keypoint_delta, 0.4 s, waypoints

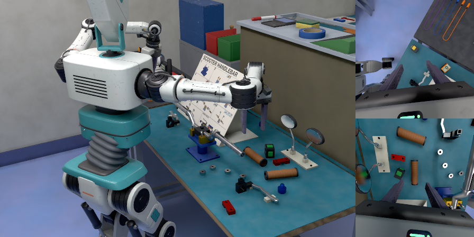R 279 788 1600, -1 100 0, -96 -1 -27, 75. L -187 690 2057, -22 97 11, 45 0 89, 81. Base. Camera 930, -2 41 91, 100 5 0

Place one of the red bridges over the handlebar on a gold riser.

R610575445503500499502501500 L500500500
